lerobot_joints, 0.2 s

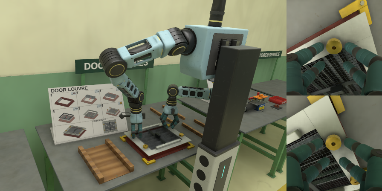R joints -16 -7 -45 95 -12 -90 162, 212 42 60, -7 4 -100, -47 -88 0, 33, tips 18 -26 131, 19 23 130, -19 16 129, -19 -16 129. L joints 42 71 -104 118 44 -48 -147, 228 273 60, -5 -8 -100, 86 -52 0, 32, tips 19 24 131, 19 -24 131, -19 -24 131, -19 24 131. Torso joints 893. Base. Camera -606 924 685, 73 -59 -35, -60 -79 9
{"right_j1.pos": -16.2, "right_j2.pos": -6.7, "right_j3.pos": -45.4, "right_j4.pos": 95.0, "right_j5.pos": -11.6, "right_j6.pos": -89.6, "right_j7.pos": 161.7, "right_grip.pos": 29, "right_thumb_x.pos": 18.1, "right_thumb_y.pos": -25.6, "right_thumb_z.pos": 130.8, "right_index_x.pos": 18.6, "right_index_y.pos": 23.3, "right_index_z.pos": 130.5, "right_middle_x.pos": -18.6, "right_middle_y.pos": 16.2, "right_middle_z.pos": 128.6, "right_ring_x.pos": -18.6, "right_ring_y.pos": -16.4, "right_ring_z.pos": 128.7, "left_j1.pos": 41.5, "left_j2.pos": 71.1, "left_j3.pos": -103.6, "left_j4.pos": 117.7, "left_j5.pos": 44.0, "left_j6.pos": -47.7, "left_j7.pos": -146.5, "left_grip.pos": 29, "left_thumb_x.pos": 19.0, "left_thumb_y.pos": 24.1, "left_thumb_z.pos": 131.2, "left_index_x.pos": 18.6, "left_index_y.pos": -24.4, "left_index_z.pos": 130.9, "left_middle_x.pos": -18.6, "left_middle_y.pos": -24.1, "left_middle_z.pos": 130.9, "left_ring_x.pos": -18.6, "left_ring_y.pos": 24.2, "left_ring_z.pos": 130.8, "t1.pos": 892.9, "forward.pos": 0.0, "left.pos": 0.0, "turn_left.pos": 0.0}

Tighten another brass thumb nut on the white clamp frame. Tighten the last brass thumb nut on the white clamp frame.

{"right_j1.pos": -16.1, "right_j2.pos": -6.7, "right_j3.pos": -45.4, "right_j4.pos": 95.0, "right_j5.pos": -11.5, "right_j6.pos": -89.6, "right_j7.pos": 161.6, "right_grip.pos": 29, "right_thumb_x.pos": 18.1, "right_thumb_y.pos": -24.6, "right_thumb_z.pos": 130.8, "right_index_x.pos": 18.6, "right_index_y.pos": 25.0, "right_index_z.pos": 130.4, "right_middle_x.pos": -18.6, "right_middle_y.pos": 23.5, "right_middle_z.pos": 130.6, "right_ring_x.pos": -18.6, "right_ring_y.pos": -23.4, "right_ring_z.pos": 130.7, "left_j1.pos": 41.5, "left_j2.pos": 71.1, "left_j3.pos": -103.6, "left_j4.pos": 117.7, "left_j5.pos": 44.0, "left_j6.pos": -47.7, "left_j7.pos": -146.5, "left_grip.pos": 29, "left_thumb_x.pos": 19.0, "left_thumb_y.pos": 24.1, "left_thumb_z.pos": 131.2, "left_index_x.pos": 18.6, "left_index_y.pos": -24.5, "left_index_z.pos": 130.9, "left_middle_x.pos": -18.6, "left_middle_y.pos": -24.0, "left_middle_z.pos": 130.9, "left_ring_x.pos": -18.6, "left_ring_y.pos": 24.6, "left_ring_z.pos": 130.9, "t1.pos": 892.9, "forward.pos": 0.0, "left.pos": 0.1, "turn_left.pos": 0.0}
